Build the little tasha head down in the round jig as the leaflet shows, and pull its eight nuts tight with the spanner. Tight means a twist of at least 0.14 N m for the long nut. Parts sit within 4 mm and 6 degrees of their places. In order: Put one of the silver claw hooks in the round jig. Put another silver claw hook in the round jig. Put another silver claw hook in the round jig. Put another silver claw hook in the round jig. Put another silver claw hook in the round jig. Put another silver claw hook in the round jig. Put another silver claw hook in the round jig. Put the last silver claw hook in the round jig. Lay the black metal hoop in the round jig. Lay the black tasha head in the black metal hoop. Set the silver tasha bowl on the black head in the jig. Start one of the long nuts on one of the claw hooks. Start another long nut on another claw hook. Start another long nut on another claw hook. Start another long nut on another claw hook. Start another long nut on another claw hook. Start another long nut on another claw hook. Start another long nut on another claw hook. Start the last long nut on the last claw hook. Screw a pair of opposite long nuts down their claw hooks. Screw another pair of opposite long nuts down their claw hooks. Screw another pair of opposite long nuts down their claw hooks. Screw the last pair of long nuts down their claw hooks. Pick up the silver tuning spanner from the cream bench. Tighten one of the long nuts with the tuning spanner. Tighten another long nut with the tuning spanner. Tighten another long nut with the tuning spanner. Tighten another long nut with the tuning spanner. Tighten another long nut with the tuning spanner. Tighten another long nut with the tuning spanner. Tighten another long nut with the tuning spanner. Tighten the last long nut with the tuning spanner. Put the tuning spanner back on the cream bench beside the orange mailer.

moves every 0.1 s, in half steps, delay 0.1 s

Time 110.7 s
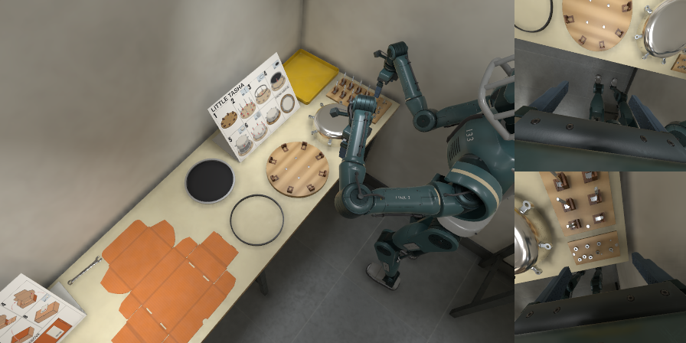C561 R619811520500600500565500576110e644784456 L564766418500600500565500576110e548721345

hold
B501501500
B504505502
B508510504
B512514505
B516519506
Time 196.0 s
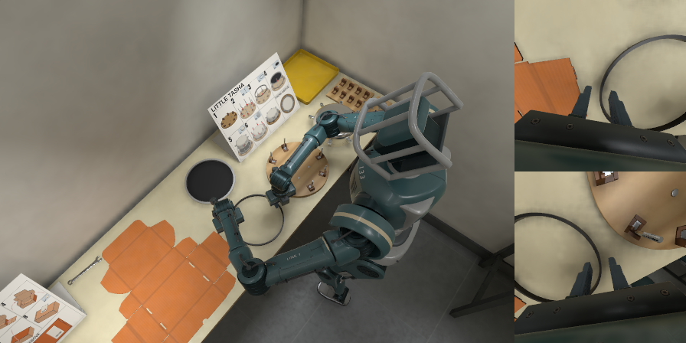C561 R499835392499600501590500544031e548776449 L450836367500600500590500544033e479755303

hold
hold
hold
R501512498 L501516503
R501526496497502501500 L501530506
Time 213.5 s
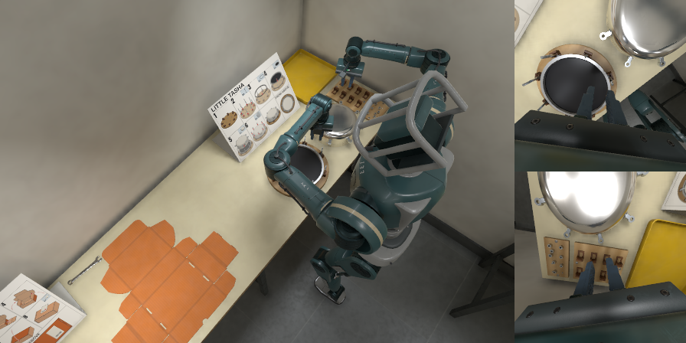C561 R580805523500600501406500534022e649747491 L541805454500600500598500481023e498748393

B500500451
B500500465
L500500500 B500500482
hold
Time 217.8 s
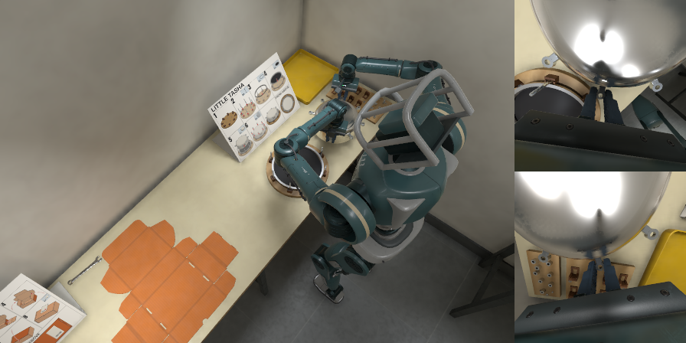C561 R574822519500600500405500531014e642757489 L557822462500600500595500469015e506758407

R498432499 L499430502501500498500
R496432495 L498432496
R489434488 L491436489e482464495
R472452470 L474452471e459472478
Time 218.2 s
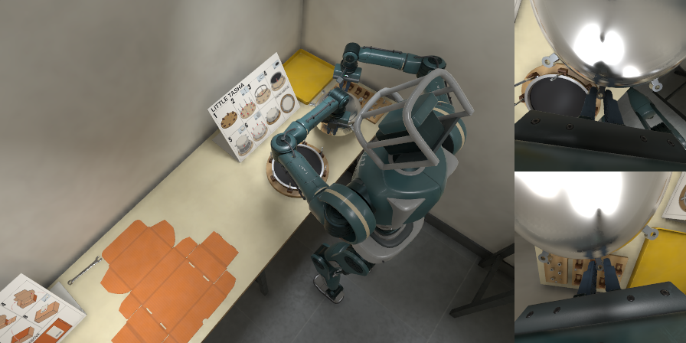C561 R573807519500600500405500531014e644752490 L556807461500600500595500469015e503751407

R455470449 L455470451e444484465
R442486435 L444486436e430496449
R439496429 L438496430e429500441
R438498428 L438500430e432500436
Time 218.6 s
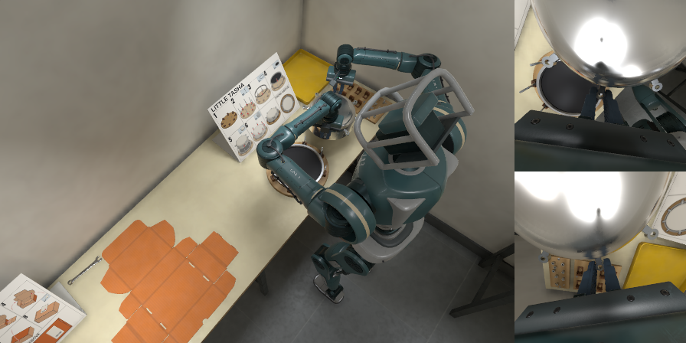C561 R563802507500600501405500531014e638750491 L546801450501600500595499469015e492747400

R438498428 L438500430e435498431
R438498428 L439500429
R438498428e441500499 L439500429
R438498428e436500496 L439500429
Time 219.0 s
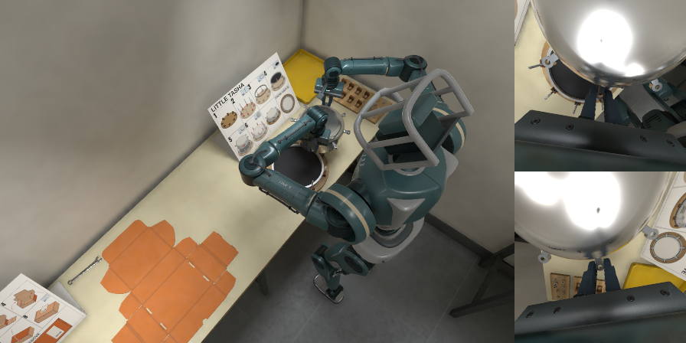C561 R549802491500600501405500531014e627752491 L532801434501600500595499469015e478747385

R439498429e433502492 L438500430
R439498429e431504488 L438500430
R440500431e435504486 L442502433
R449508440 L450510441
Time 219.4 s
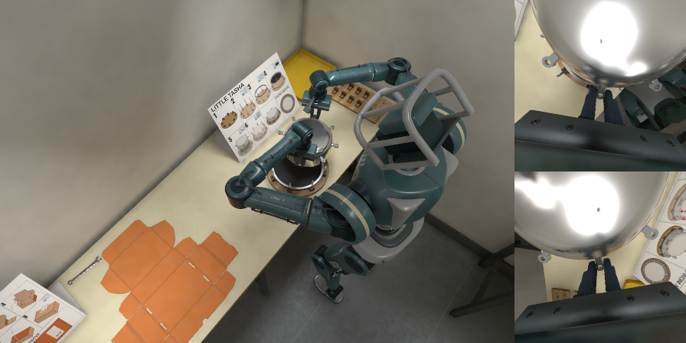C561 R536802475500600500405500531014e612752490 L519801418501600500595499468015e468746365

R460518452 L460520452
R474532471 L475534472
R487544484 L488546485
R496548495 L496550495
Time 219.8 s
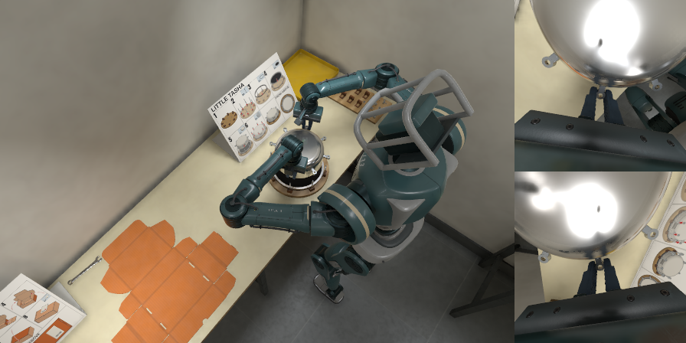C561 R528807466500600500405500531014e602755486 L511807409501600500595499469015e464748350

R499546497 L498550499
R500540500 L500542500
R500530500 L500530500
R500514500 L502514501
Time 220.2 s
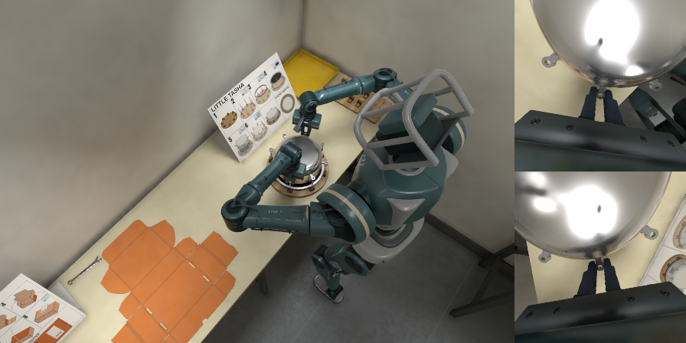C561 R528817466500600500405500531014e601760485 L511817409501600500595499469015e465753349

hold
hold
R501504498502500501500 L500506500502500501500
R501508498 L500512500
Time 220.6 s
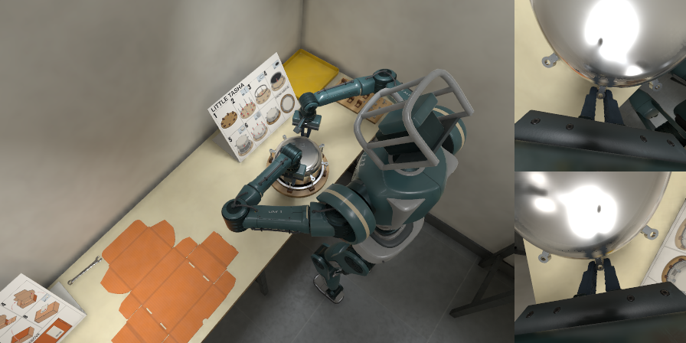C561 R528819466500600500405499531014e601761485 L511818409501600500595499469015e465754349

R501512498 L500514500e501500503
R501512498 L500514500
R500514500 L500514500
R500514500 L500514500
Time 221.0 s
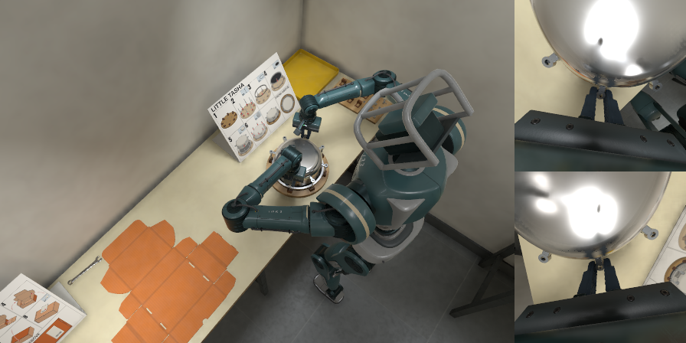C561 R528822466499600501405499531014e602762484 L511822409501600501595500469015e465755349

R500512500 L500512500
R501510498 L501512498
R501506498
hold
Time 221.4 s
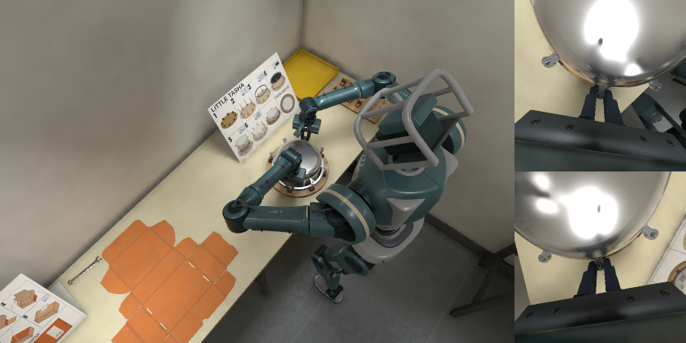C561 R528825466499600501405499531014e602764484 L511825409501600501595500469015e465756350

L500500500
hold
R500500500502500501512 L500502500500500500512
hold
R502500501500500500500
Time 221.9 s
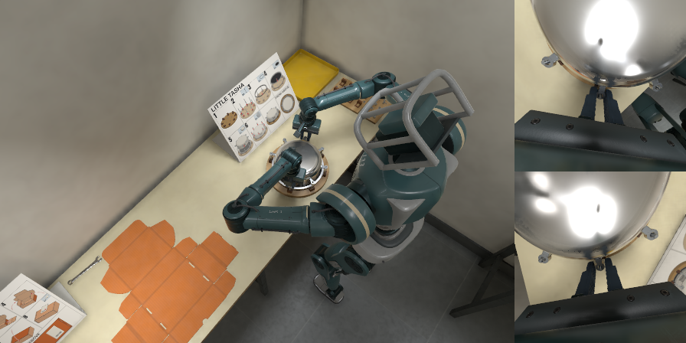C561 R528825466499600502405499531023e602764484 L511825409501600501595500469019e465757349

hold
hold
hold
R500478500 L500478500
R503456502500504500500 L498456499500498500500
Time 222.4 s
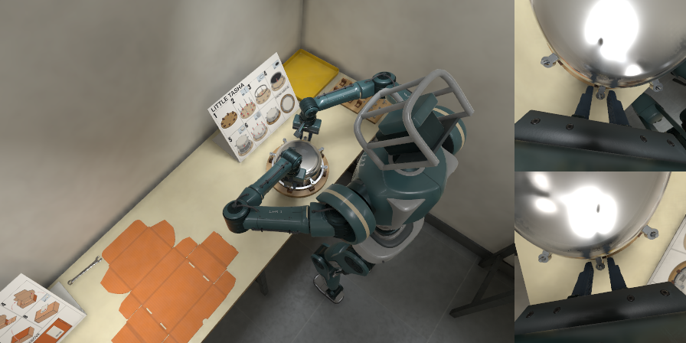C561 R528825466499600501405499531026e602764484 L511825409501600501595500469027e466757350

R518452509500524500500e520476513 L489450491500484500500
R537464520500550500500e541482518 L474454481500466500500
R563484535500582500500e566494520 L457468464500438500500
R581502544499606502497 L441482451500412500500
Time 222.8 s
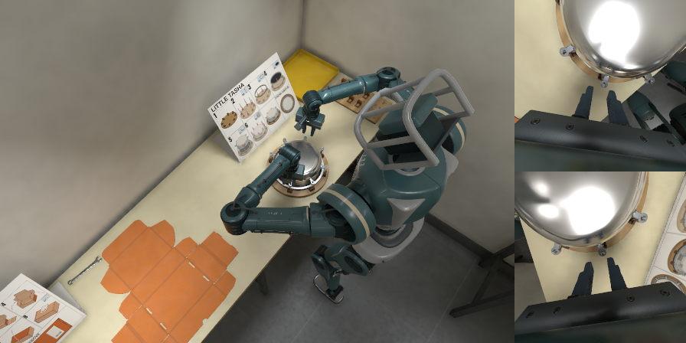C561 R532816468499600502413498548026e606760487 L508815407501600501598500481027e464752345

R587510546497612501500 L435490445500404500500
R589512547497614501500 L434490444498402499500
R589512547500616500500 L434490444498402499500
R587510546498616499500 L434490444499404502500e518478418
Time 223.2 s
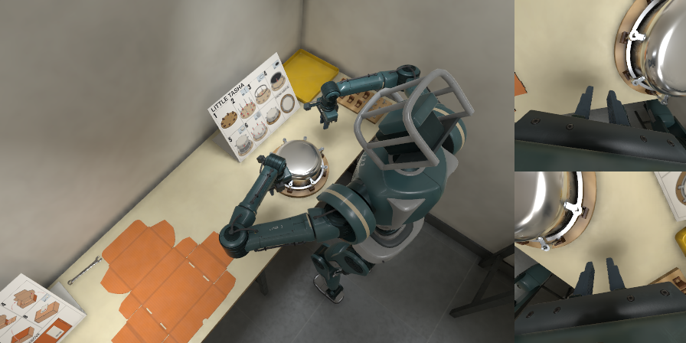C561 R551817479499600501478499598023e627762489 L494812395501600501587499550027e465750325

R589510547498618499500 L433488441499402502500
R589510547500616500497e588488486 L434488444500402500500
R589510547500614500500e583482483 L435490445498402499500
R588510548498616499500e579482478 L434488444500402500500
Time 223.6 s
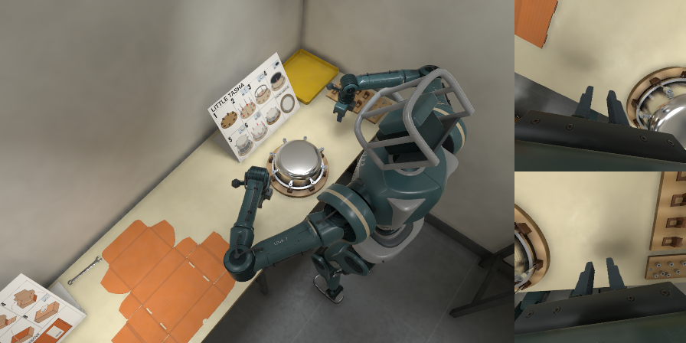C561 R571819489499600501562500578022e647761487 L480809383500600501529499596027e471746308

R588510548498616499500e574480475 L434488444499402502500
R589512547500616500500 L435490445499404502500
R587516546500614500500 L437490446499408502500
R583522545498608499500 L442490450500414500500
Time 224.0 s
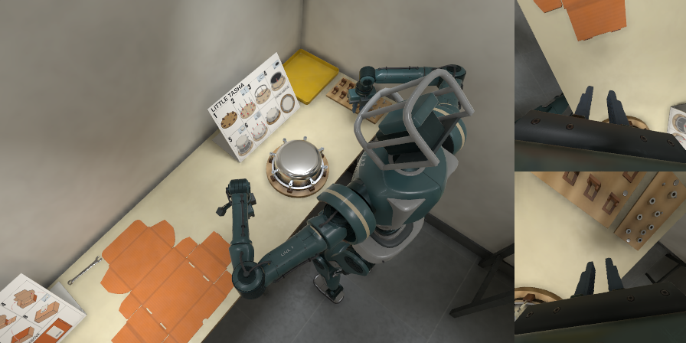C561 R591822500499600500600501500020e664757482 L465807371500600500455500589027e477743297

R565540536500586500497 L455492463500434500500
R544556524500560500497 L471496476500454500500
R523554513500532500500 L484498487499476502500
R507540504500510500500
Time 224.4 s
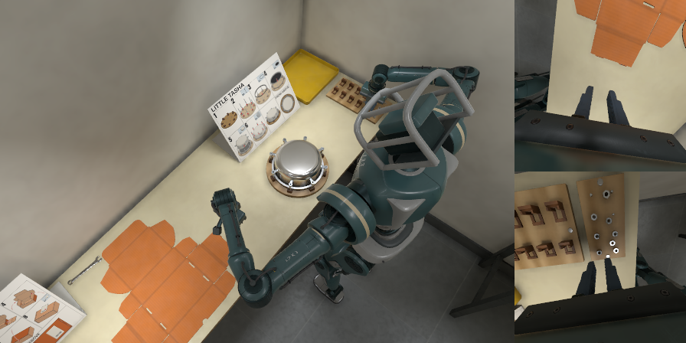C561 R605830508499600500579500439017e672755477 L455805362500600501417500555027e481742291

R500522500
hold
R500500500
hold
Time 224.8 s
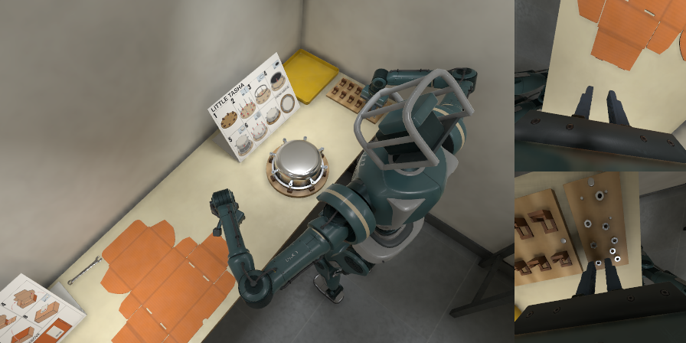C561 R606836509499600499576500435017e671756478 L454805362500600500415500553027e481741291

hold
R496508502500502500500
R495516504
R496520502
R498518499503500499500
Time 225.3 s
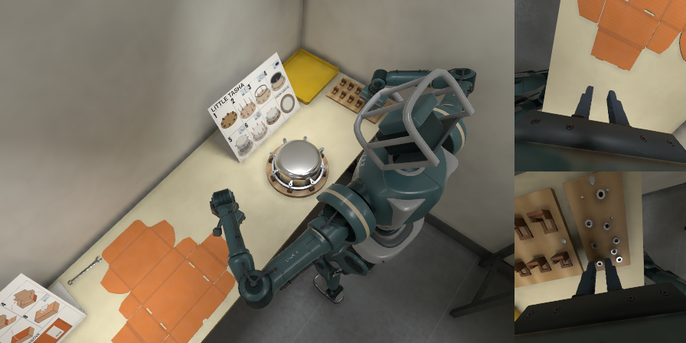C561 R606838509499600500575500434017e670757478 L454805362500600500415500553027e481741291

R500512500
R500504500500500500483
hold
hold
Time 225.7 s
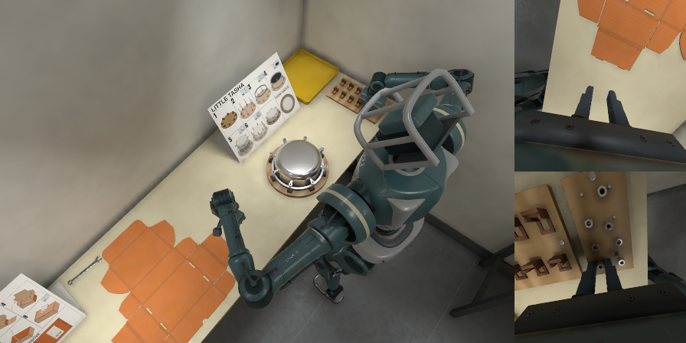C561 R605840509499600500575501434015e669759478 L454805362500600500415500553027e481741291

hold
hold
hold
R500478500
R500452500
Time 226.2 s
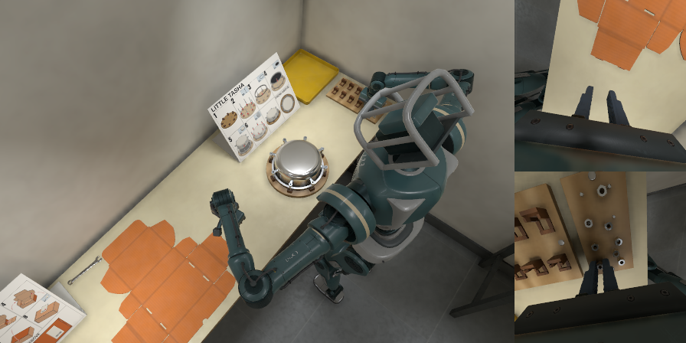C561 R605840509499600500576501434010e669759478 L454805362500600500415500553027e481741291

R498424499500496500500
R490406493500488500500
R469418477500456500500
R445442459498422499500e477498516
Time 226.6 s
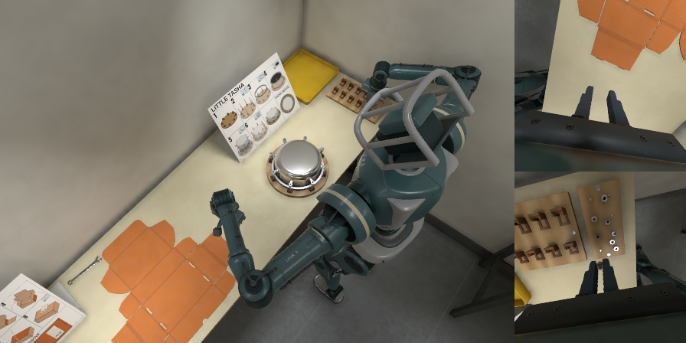C561 R604822508499600501581501441010e672754477 L454805362500600500415500553027e481741291

R427468447499400497500e459508526
R420486443500388500500
R420494440500386500500
R420496440500386500500
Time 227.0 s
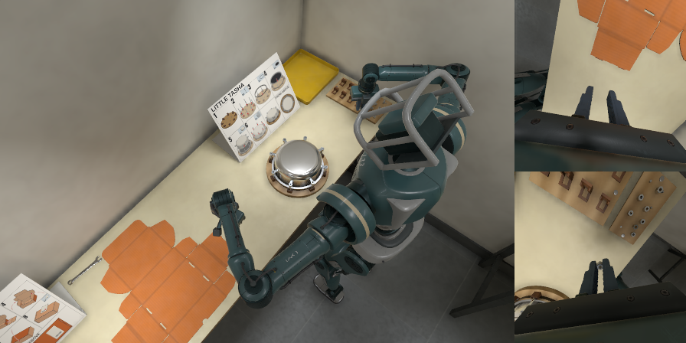C561 R588816496499600501599501516010e664755482 L454805362500600500415500553027e481742291

R420496440500386500500
R419496442500386500500e422514523
R419496442500386500500
R419496442500386500500
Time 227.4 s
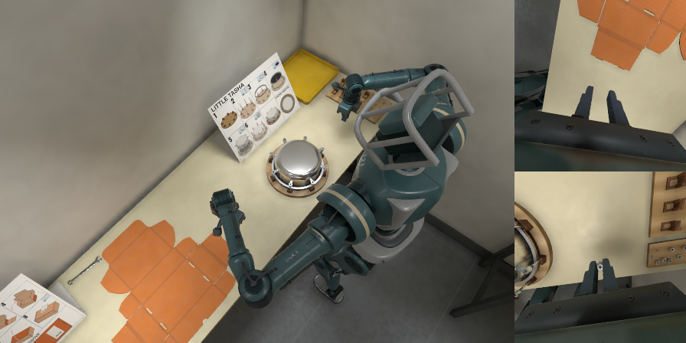C561 R570815482499600501551500586010e648760487 L454805362500600500415500553027e481742291

R420496440500384500500
R420496440500384500500
R419494442500386500500e406496500
R419494442500386500500e405490495
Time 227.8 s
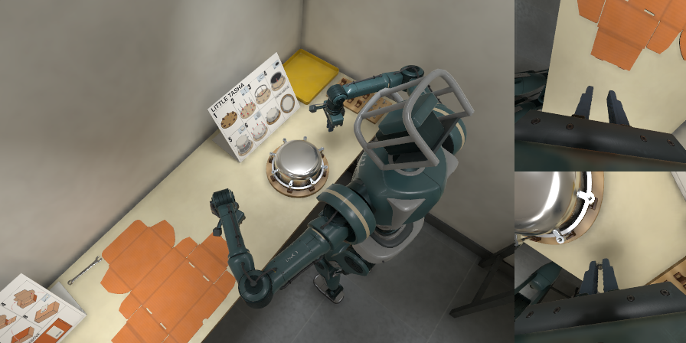C561 R552814469500600500465500594010e628762489 L454805362500600500415500553027e481742291

R417494440500384500500e405492488
R420496440500384500500e405490480
R420496440499386502500
R422496441499386502500
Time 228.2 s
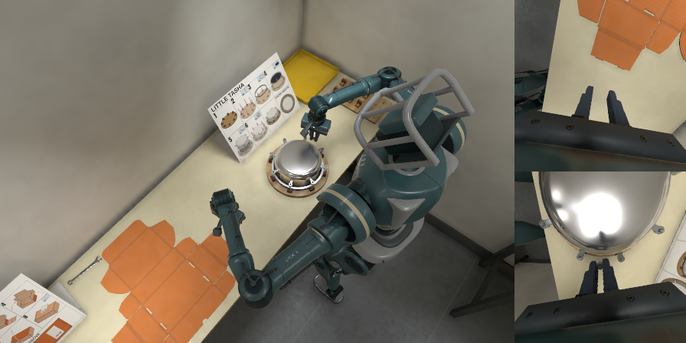C561 R534813455500600500405500532010e606760486 L454805362500600500415500553027e481741291

R419496442501384503500
R419498442502386501500
R417498440500384500500
R420498440499384502500
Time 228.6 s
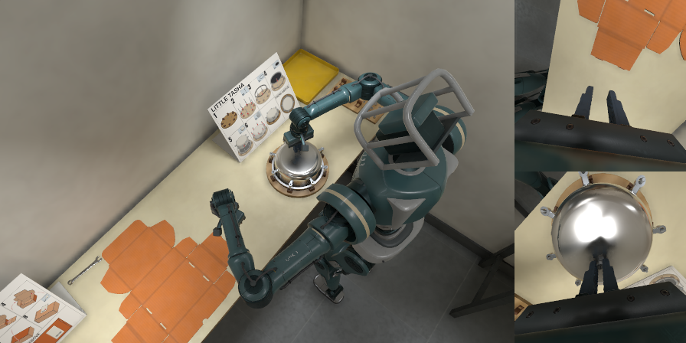C561 R516812442500600500415500447010e586758477 L454805362500600500415500553027e481741291

R420500440501384503500
R420500443501388503500e431484430
R429506448500400500500e439486429
R441512459500418500500e452494435
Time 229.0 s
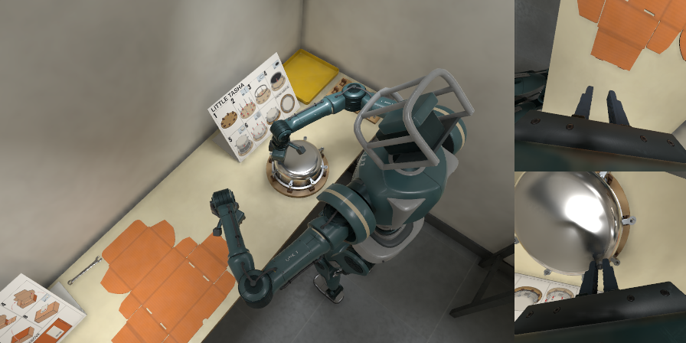C561 R499812428500600500485500401010e569755463 L454805362500600500415500553027e481741291

R465522477499452502500
R488530492499482502500
R497522501
hold
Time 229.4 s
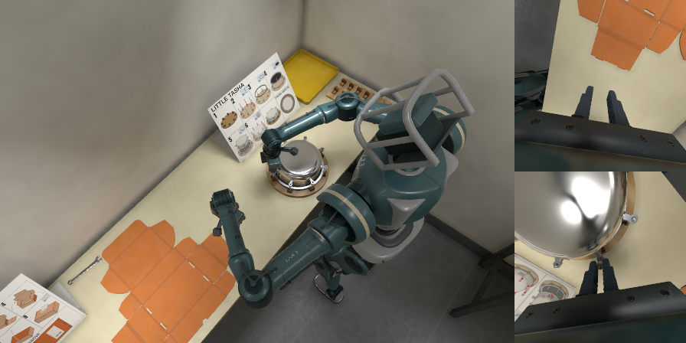C561 R492817424500600500516500401010e562755453 L454805362500600500415500553027e481741291

R502500501502500501500
R502500501
R500500500500500500500
R500500500
